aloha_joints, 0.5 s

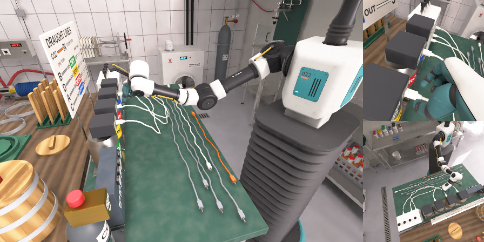R joints 52 26 63 -23 -95 97, 568 -581 1033, 39 -17 -90, -39 -92 0, 15, tips 15 26 124, 15 69 125, 7 44 72, -10 40 64, -21 39 59. Torso joints 344. Base. Camera 799 224 1444, -48 -67 -56, -81 59 -1
[0.914, 0.459, 1.097, -0.403, -1.663, 1.700, 0.16, 0.015, 0.026, 0.124, 0.015, 0.069, 0.125, 0.007, 0.044, 0.072, -0.010, 0.040, 0.064, -0.021, 0.039, 0.059, 0.344, 0.000, 0.000, 0.000]

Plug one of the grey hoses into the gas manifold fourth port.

[0.675, 0.538, 1.628, -0.197, -1.864, 1.571, 0.16, 0.015, 0.026, 0.124, 0.015, 0.068, 0.125, 0.007, 0.044, 0.074, -0.010, 0.040, 0.066, -0.021, 0.039, 0.059, 0.344, 0.000, 0.000, 0.000]
